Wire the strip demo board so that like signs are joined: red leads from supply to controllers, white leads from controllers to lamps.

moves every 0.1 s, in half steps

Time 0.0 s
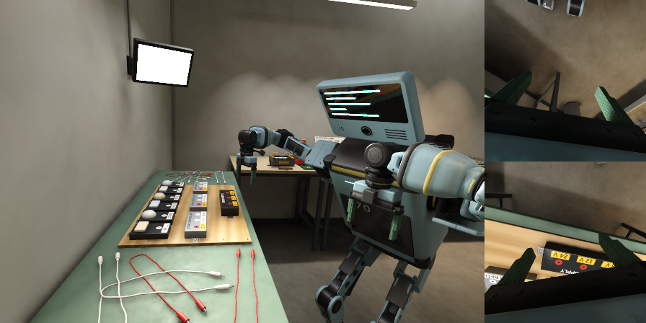C512 R509587532501600500557499418110e560537589 L597580406500600500557500418110e638536342

L500500500500500500460
L500496500500496500460
L503488499501492498460
L506478494503484499460
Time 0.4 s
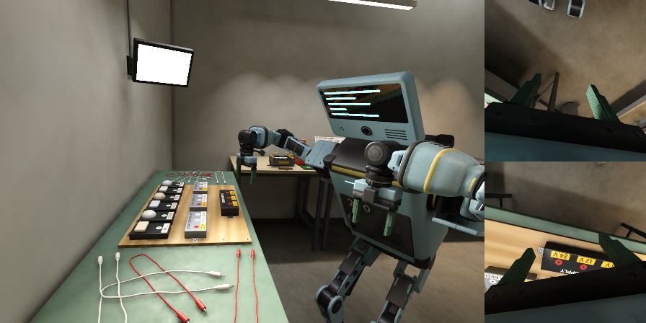C512 R508587532501600500557499418110e560537589 L597578406501600500561500420072e638535342

L511470485503472497460
L520466469504460495463
L532464452506450494500
L543464436508442494500e593496473
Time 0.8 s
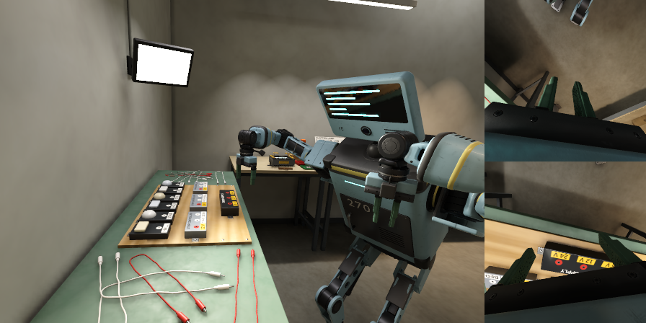C512 R508587532501600500557499418110e560537589 L602570397504600505583500444028e647533339

L549466425510440495500e607504473
L553470420509442497500e609512480
L554472416508442496500e612518485
L555474413509442499500
